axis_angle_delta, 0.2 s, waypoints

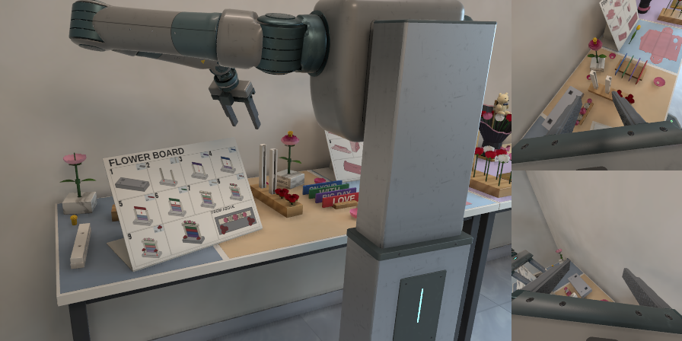R 658 -129 484, 51 79 -35, 76 -60 -25, 128. L 499 170 304, 40 -45 -80, -74 -67 0, 73. Base. Camera -806 600 585, 90 -32 -31, -33 -94 1

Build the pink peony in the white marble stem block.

right position: 0.0 0.0 0.0; rotation: 0.88 0.00 0.47 0.1
left position: -2.5 -7.6 -0.4; rotation: -0.01 -0.08 -1.00 6.5
base: 0.0 0.0 0.0
